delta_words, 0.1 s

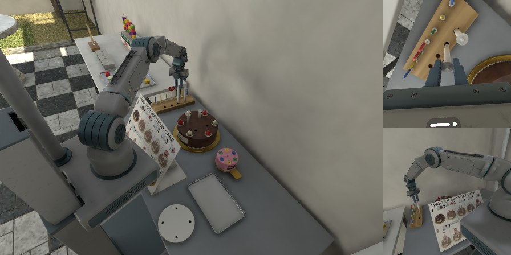R -43 712 1100, 0 100 1, 94 0 -35, 21. Base. Camera 882, 4 70 71, 100 -6 0

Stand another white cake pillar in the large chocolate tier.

R left 1 up 38 near 24 tipaway 0 close 4 B500500500
